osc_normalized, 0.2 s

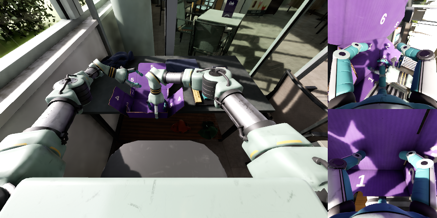R 493 44 822, -17 0 -99, -49 -87 9, 86, tips 0 -51 147, 43 26 147, -44 25 147. L 669 167 913, 11 -86 -50, 62 -34 71, 74, tips 0 45 146, 39 -22 146, -39 -22 146. Base. Camera 95 1 1402, 58 0 -81, 0 -100 0

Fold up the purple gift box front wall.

[0.001, -0.004, 0.000, 0.000, 0.000, 0.000, -0.26, 0.000, 0.000, 0.000, 0.007, -0.001, -0.006, 0.000, 0.000, 0.000, -0.034, -0.004, -0.062, -0.004, 0.002, 0.015, -0.04, 0.000, 0.000, 0.000, 0.000, 0.000, 0.000, 0.000, 0.000, 0.000, 0.000, 0.000, 0.000]
